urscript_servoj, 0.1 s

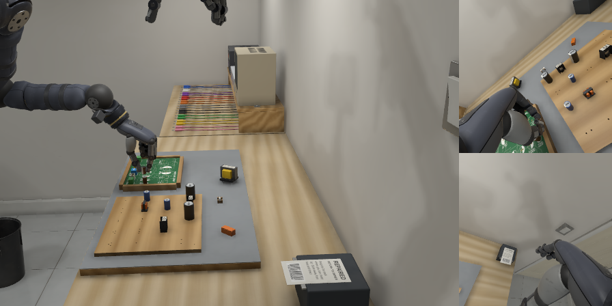R joints 103 12 -74 82 -114 96 -115, 591 12 528, 0 0 -100, 100 0 0, 96, tips 15 -12 123, 21 106 124, 4 106 125, -13 107 122, -28 104 102. L joints -41 25 21 128 21 -56 19, 306 395 96, 1 -1 -100, -96 -27 -1, 1, tips 15 -34 124, 16 -57 126, 6 -44 67, -10 -41 60, -22 -41 54. Torso joints 833. Camera 878 -753 585, -26 91 -34, 96 27 -2
servoj([1.8064, 0.2141, -1.2988, 1.4333, -1.9933, 1.6815, -2.0011]) # right
rq_move(0) # right
set_thumb([0.015, -0.012, 0.123]) # right
set_index([0.021, 0.106, 0.124]) # right
set_middle([0.004, 0.106, 0.125]) # right
set_ring([-0.013, 0.107, 0.122]) # right
set_little([-0.028, 0.104, 0.102]) # right
servoj([-0.7141, 0.4318, 0.3728, 2.2340, 0.3691, -0.9761, 0.3341]) # left
rq_move(251) # left
set_thumb([0.015, -0.034, 0.124]) # left
set_index([0.016, -0.057, 0.126]) # left
set_middle([0.006, -0.044, 0.067]) # left
set_ring([-0.010, -0.041, 0.060]) # left
set_little([-0.022, -0.041, 0.054]) # left
set_torso([0.833])

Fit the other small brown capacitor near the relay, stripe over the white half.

servoj([1.8064, 0.2133, -1.2993, 1.4322, -1.9940, 1.6807, -2.0016]) # right
servoj([-0.6526, 0.2897, 0.4417, 2.2262, 0.2007, -1.0957, 0.4866]) # left
rq_move(255) # left
set_thumb([0.016, -0.042, 0.123]) # left
set_index([0.017, -0.049, 0.124]) # left
set_middle([0.006, -0.044, 0.066]) # left
set_little([-0.021, -0.041, 0.054]) # left
